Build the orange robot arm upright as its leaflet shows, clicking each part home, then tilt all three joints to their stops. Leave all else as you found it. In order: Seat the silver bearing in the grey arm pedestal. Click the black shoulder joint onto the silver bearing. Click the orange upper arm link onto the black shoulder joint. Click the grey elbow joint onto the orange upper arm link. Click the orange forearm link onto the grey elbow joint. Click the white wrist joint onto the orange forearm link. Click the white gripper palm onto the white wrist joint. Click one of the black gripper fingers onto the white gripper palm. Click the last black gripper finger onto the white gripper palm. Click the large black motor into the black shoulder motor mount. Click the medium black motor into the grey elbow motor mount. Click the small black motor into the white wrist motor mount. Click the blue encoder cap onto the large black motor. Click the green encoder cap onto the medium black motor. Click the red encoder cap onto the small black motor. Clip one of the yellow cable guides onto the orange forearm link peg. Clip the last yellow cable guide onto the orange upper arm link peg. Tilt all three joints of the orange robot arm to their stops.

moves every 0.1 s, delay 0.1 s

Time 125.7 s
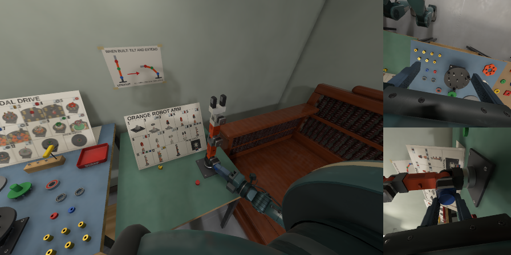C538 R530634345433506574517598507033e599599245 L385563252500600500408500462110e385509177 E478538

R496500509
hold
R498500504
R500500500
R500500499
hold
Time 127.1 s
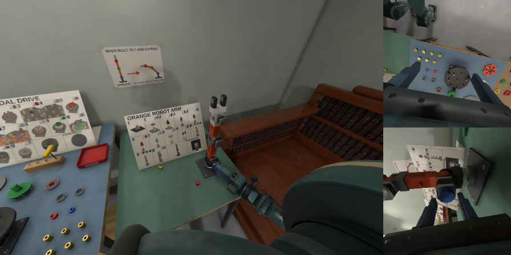C538 R531634342433506574517598507045e600599243 L385563252500600500408500462110e385509177 E478538

R519477470483504506500
R519468481476506509496
R514470499473509510500
R510477516471511511500
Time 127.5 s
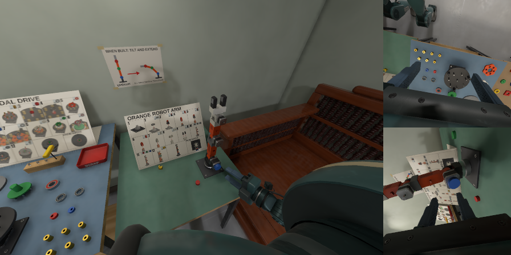C538 R539624333438521576507597479041e609585233 L385563252500600500408500462110e385509177 E478538

R506484530471513511500
R504491542472514510500
R504495549472515510500e507502560
R503498550473517509500
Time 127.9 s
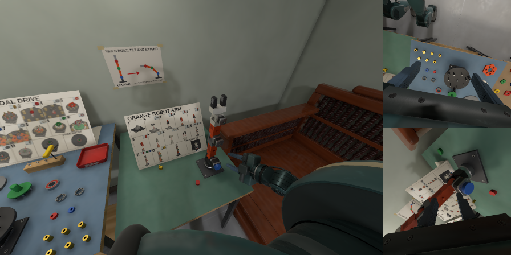C538 R542617347448545572483578440041e618578248 L385563252500600500408500462110e385509177 E478538

R503498551474518509500
R503498548476518508500e490497560
R504498546478519506500e482504553
R505497546480520505500e468522545
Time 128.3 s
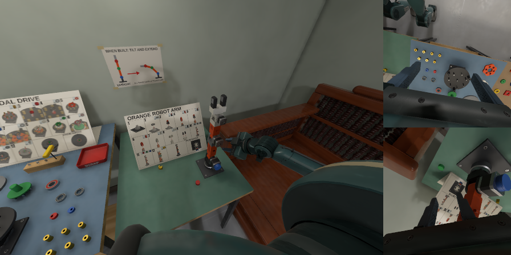C538 R543617370460566564455547424041e616580275 L385563252500600500408499462110e385509177 E478538

R503498547480521505500e456528545
R501498549478523505500e450518552
R498500546478525505500
R493504540480526504500
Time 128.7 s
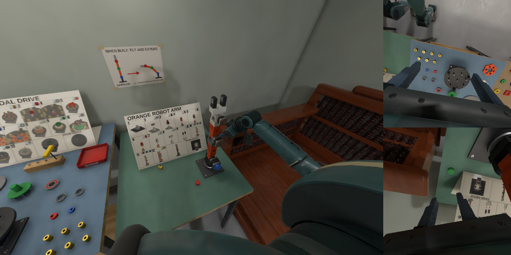C538 R545617390474582550428518433041e598588297 L385563252500600500408499462110e385509177 E478538

R483514529481527502500
R476526516483526501500
R481539507490518500500
R490548502496509499500
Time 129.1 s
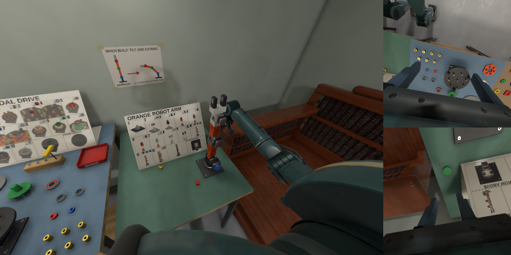C538 R537625401487593533407500463041e576587315 L385563252500600500408499462110e385509177 E478538

R496543500499503499500
R499530500
R500515500
hold
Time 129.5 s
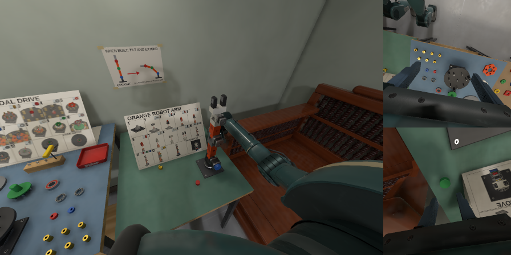C538 R535641401490594532405500468041e569590314 L385563252500600500408500462110e385509177 E478538

hold
hold
R501511500
R501521500
R500524500
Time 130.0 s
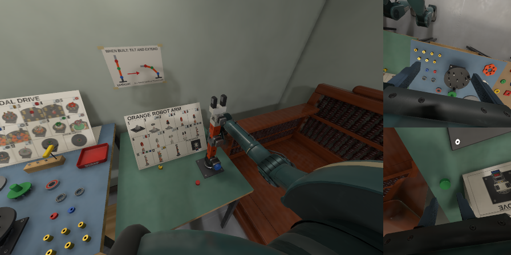C538 R536643401490594532405501467041e568591314 L385563252500600500408500462110e385509177 E478538

R500522501
R500517501
R501510501501501500460
R500504500
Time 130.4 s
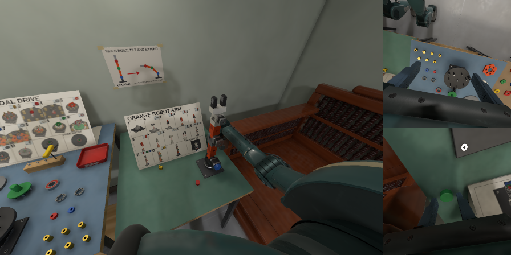C538 R536653401490594532405501467041e566592313 L385563252500600500408500462110e385509177 E478538

R500501499500500500500
hold
R500498500
R500486500
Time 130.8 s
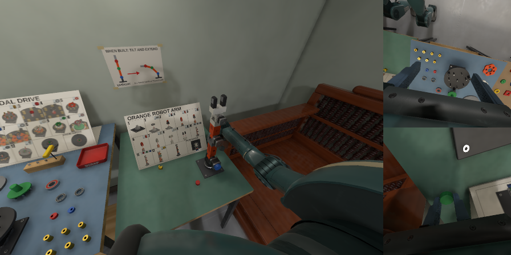C538 R536654401490594532405501468027e565593313 L385563252500600500408500462110e385509177 E478538

R500471500
R501458500
R500450500
R500446500
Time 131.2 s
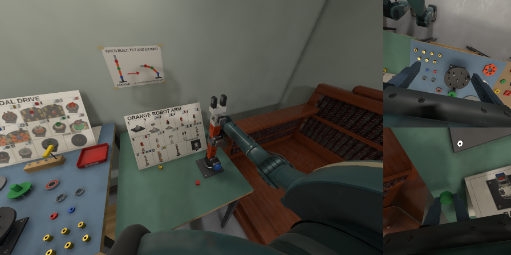C538 R536642401490594533405501468027e569591314 L385563252500600500408500462110e385509177 E478538

R503447498501499500500
R514458489508497503500
R525470479516495505500e552508466
R529482473520494506500e562506453
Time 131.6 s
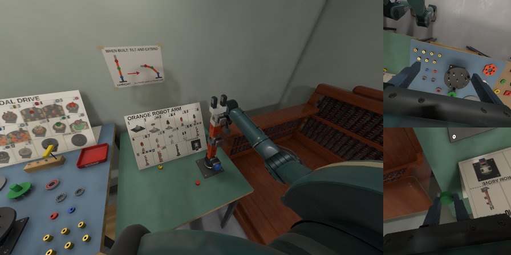C538 R538620399488592538406501466027e577588313 L385563252500600500408500462110e385509177 E478538

R527487471521493507500
R520490469521493507500
R512489466521494506500e529511437
R507489464522494505500e508523432
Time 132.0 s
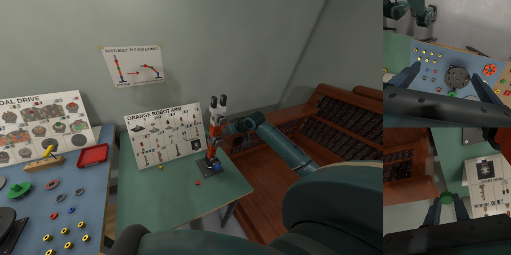C538 R549613386474574562410504458027e601590290 L385563252500600500408500462110e385509177 E478538

R503489458525495505500e502520423
R497489453527496505500e499511419
R490488450528496505500
R485487449527496505500
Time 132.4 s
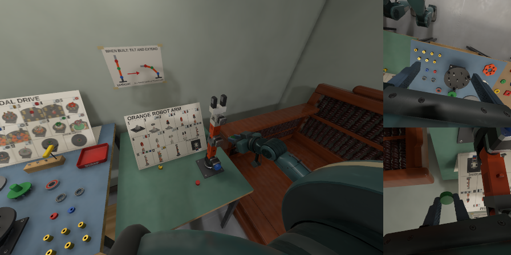C538 R549608368463545581413513453027e604597258 L385563252500600500408500462110e385509177 E478538

R483487449527496505500
R481487450529496506500
R478486461531496506500
R475486475531496506500
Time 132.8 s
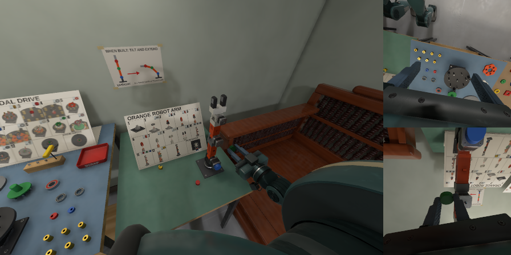C538 R542602346456506590414526456027e597595228 L385563252500600500408500462110e385509177 E478538

R477490493524497505500
R483493509516499503500
R490497512508500502500
R496500507
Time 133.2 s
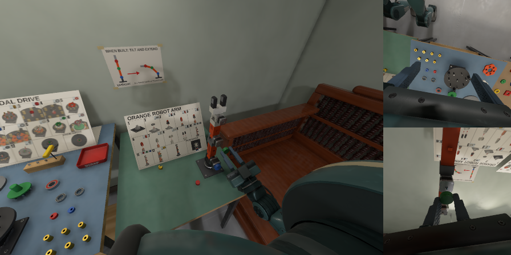C538 R533596341454470583413534464027e591600229 L385563252500600500408500462110e385509177 E478538

R499501502
hold
hold
R498500505
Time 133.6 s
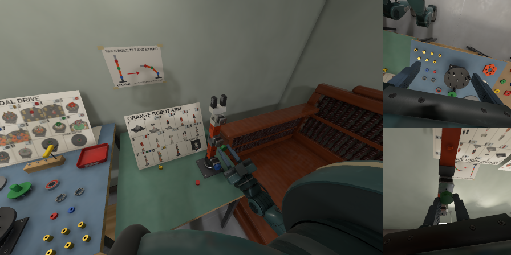C538 R532596343454468583413534465027e590602231 L385563252500600500408500462110e385509177 E478538

R496500509501499500500
R496501508
R497501507
R498500506
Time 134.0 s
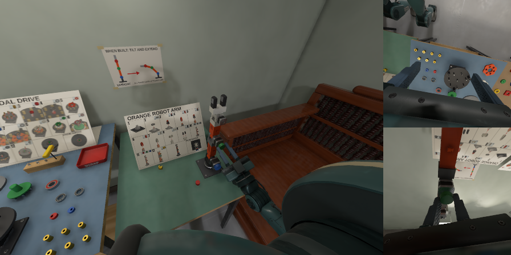C538 R530597346453467582413535464027e590603235 L385563252500600500408499462110e385509177 E478538

R498499506
R497500507
R497500508
R497501508
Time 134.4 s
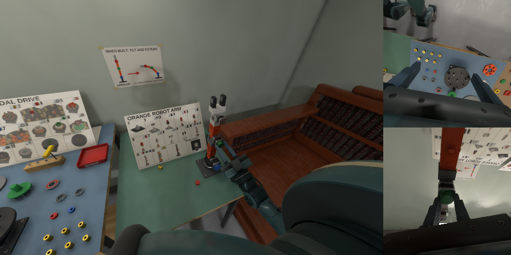C538 R530596349453467582413535464027e589605237 L385563252500600500408500462110e385509177 E478538

R496501509
hold
R497501508
R499501504
R500501500
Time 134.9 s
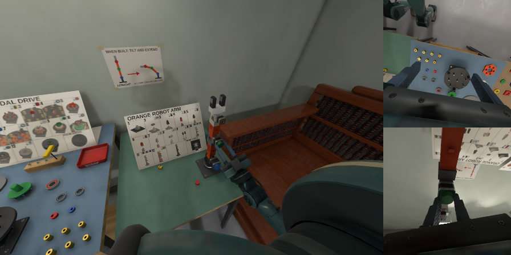C538 R529596349453467582413535465027e588605238 L385563252500600500408500462110e385509177 E478538

R500500499
R500500500499500500500
hold
hold
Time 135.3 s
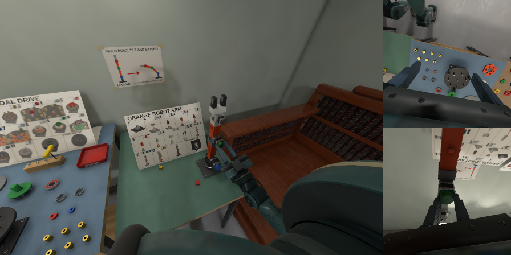C538 R530596348453468582413535465027e589604236 L385563252500600500408500462110e385509177 E478538

hold
R500500500500500500512
hold
hold
hold
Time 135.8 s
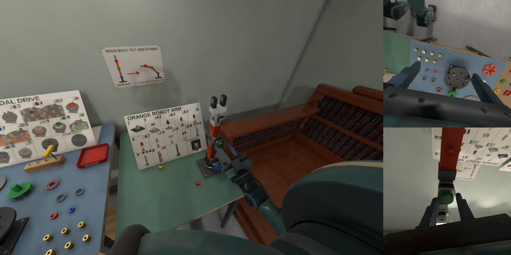C538 R530596348453467582413535464039e589604236 L385563252500600500408500462110e385509177 E478538

R501501497
R505501486
R509502475500501497500
R505510476500506485500
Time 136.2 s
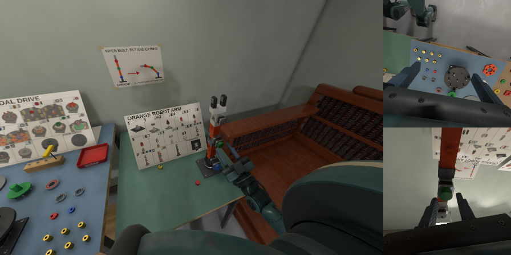C538 R531597344453468582413535465039e590603234 L385563252500600500408500462110e385509177 E478538

R497518485500510473500
R491521494500510468500
R488522500500508466500
R487522501500506465500
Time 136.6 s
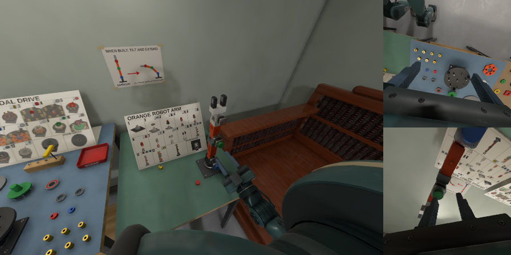C538 R530604338455487588431568475039e585600222 L385563252500600500408500462110e385509177 E478538

R487521501499505465500
R487521501498504466500
R488521501498503466500
R488522501497501465500
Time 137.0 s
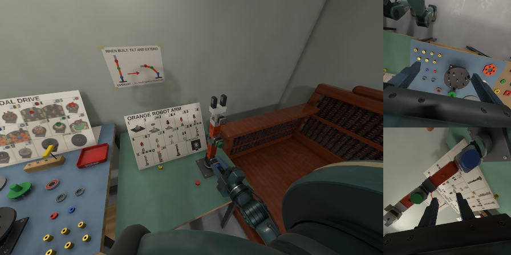C538 R524614339461511591474594478039e578603220 L385563252500600500408499462110e385509177 E478538

R487521501497499465500e493509511
R487521500496497465500e497509516
R487522499495495466500e502510522
R488522500494493467500e505511528
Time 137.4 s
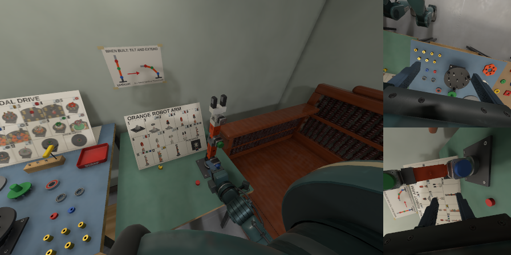C538 R518623339471534589527593474039e574607225 L385563252500600500408500462110e385509177 E478538

R488522500493492466503
R489521499493491467500
R489521498492490468500
R490522498491488468500
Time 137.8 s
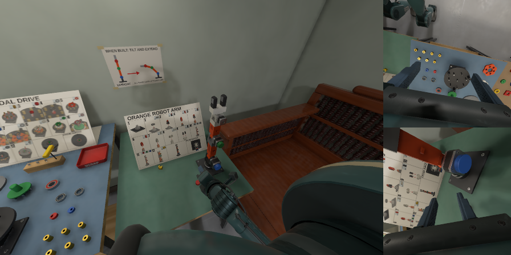C538 R513633338483554582572564473042e575611238 L385563252500600500408500462110e385509177 E478538

R490522499490487469500
R491522499489486470500e486507531
R492521498489485472500
R494517498490488478500
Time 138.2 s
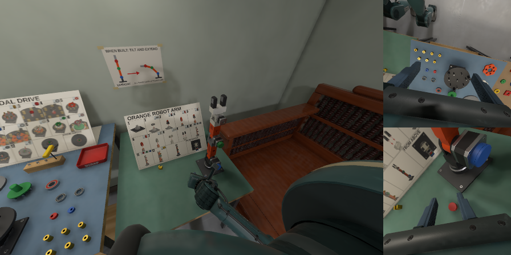C538 R509643338497571570597519485042e571615253 L385563252500600500408499462110e385509177 E478538

R497511499493492486500
R498506499496496493500
hold
hold
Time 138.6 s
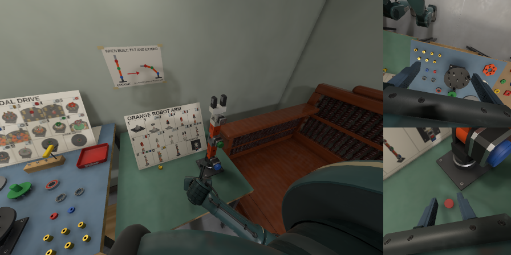C538 R508647337504577564600499495042e567616261 L385563252500600500408499462110e385509177 E478538

hold
R500508500
R500516500
R501515500500501500500
R501509500500501500460
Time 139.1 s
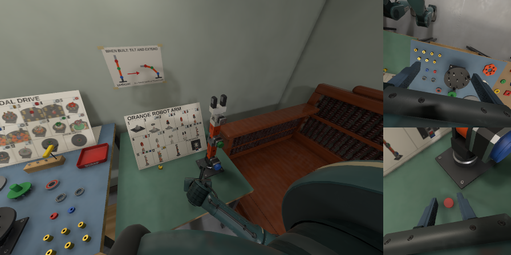C538 R508651337504577564600499494042e567616261 L385563252500600500408500462110e385509177 E478538

R500504500500500500460
R500501500500500500462
R500500500
hold
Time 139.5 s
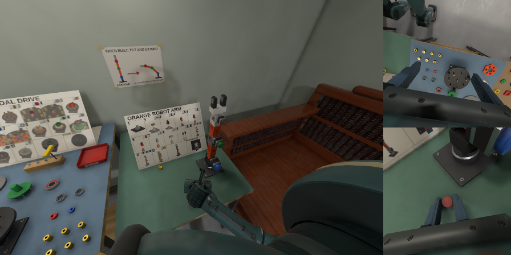C538 R508653337505577564600499493022e567616260 L385563252500600500408500462110e385509177 E478538

hold
R500497500
R500485500
R501470500502500501500
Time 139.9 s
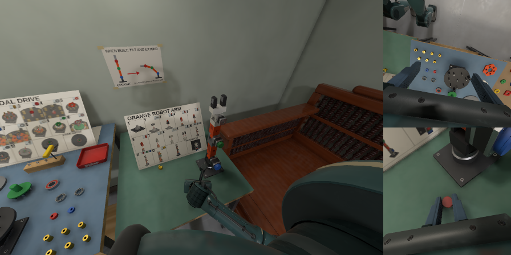C538 R508652337505577564600499493022e567616260 L385563252500600500408500462110e385509177 E478538

R505457498510498502500e512497494
R510448497520495503500e527493487
R514445499528494504500
R517446501531493504500
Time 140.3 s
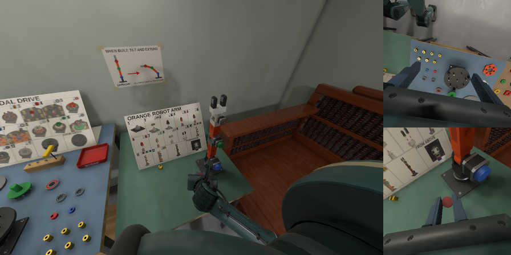C538 R511632337499562578600504499022e573615258 L385563252500600500408500462110e385509177 E478538

R518446503533492505500
R519445505534492505500
R519445505534492505500
R519445505534492505500
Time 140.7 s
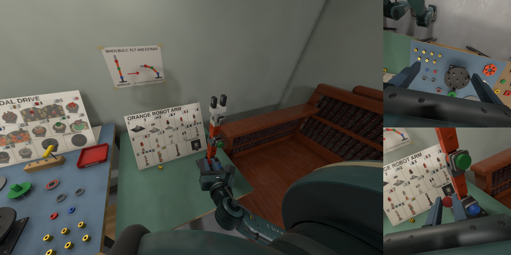C538 R519608338485517597599509513022e593605254 L385563252500600500408500462110e385509177 E478538

R519445505534492504500
R519445505534492504500e529473518
R518447505534492505500e525474526
R516449505533492505500
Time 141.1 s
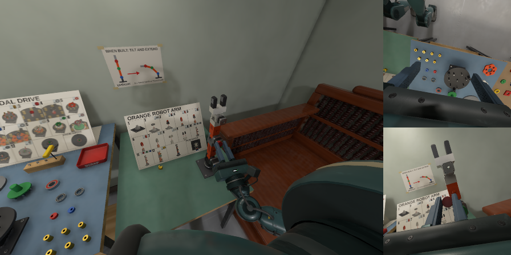C538 R528584341474467591596505529022e608593258 L385563252500600500408500462110e385509177 E478538

R511461505525494504500
R507474506517496503500
R503486505509498502500
R500495504
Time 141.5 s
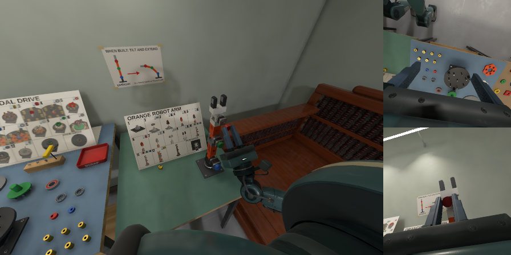C538 R532569343470438572593499538022e613587268 L385563252500600500408500462110e385509177 E478538

R499500502
hold
hold
R499501503
R499502506
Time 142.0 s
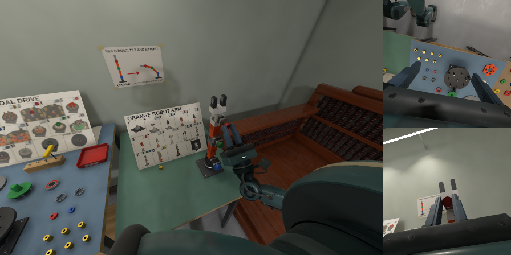C538 R532568344470437572593499538022e612587269 L385563252500600500408500462110e385509177 E478538

R499501506
R499500504
R498500504
R498500505
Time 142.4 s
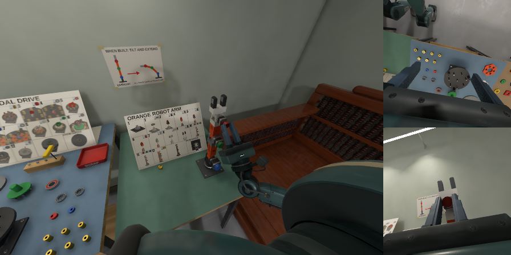C538 R531568346470437572593499538022e611588270 L385563252500600500408500462110e385509177 E478538

R498500506
R497501506
R497501507
R497501508
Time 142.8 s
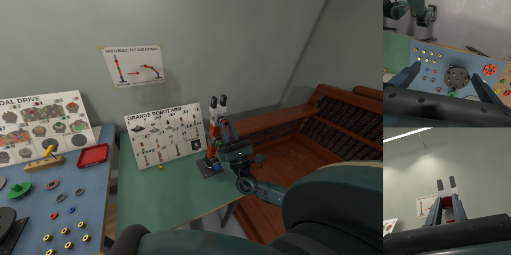C538 R530568349470437571593499538022e609590271 L385563252500600500408500462110e385509177 E478538

R497501508
R497502508
hold
R498502507
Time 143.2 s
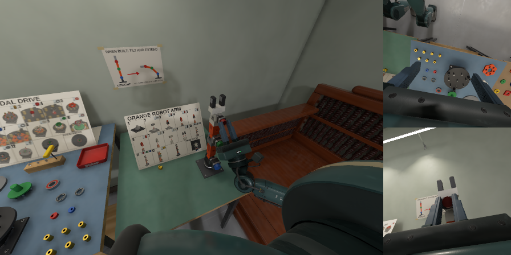C538 R529568350471436571593499538022e608591272 L385563252500600500408500462110e385509177 E478538

R500502503
R501502498
R501501498
hold
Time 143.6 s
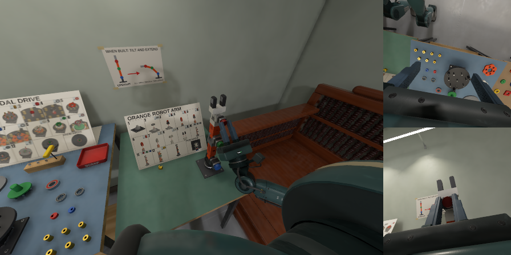C538 R530568349470436571593499537022e609590271 L385563252500600500408500462110e385509177 E478538

R500501500
hold
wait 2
R500501500499500499512
hold
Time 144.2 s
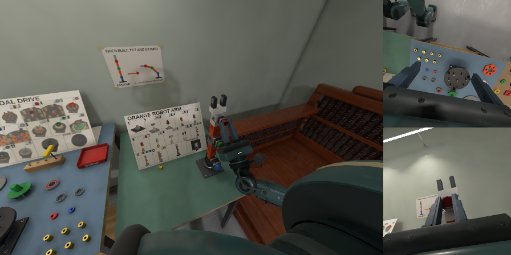C538 R530568349470437571593499538022e609590271 L385563252500600500408500462110e385509177 E478538

R500500500500500500500
hold
R503500492
R508500479499500500500
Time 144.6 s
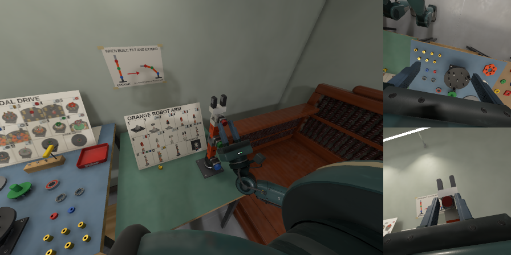C538 R530569349470437572593498537034e609590271 L385563252500600500408500462110e385509177 E478538

R503503477492498500500
R489508484479495500500
R477513495471494499500e503498492
R471517503469495499500e491512498
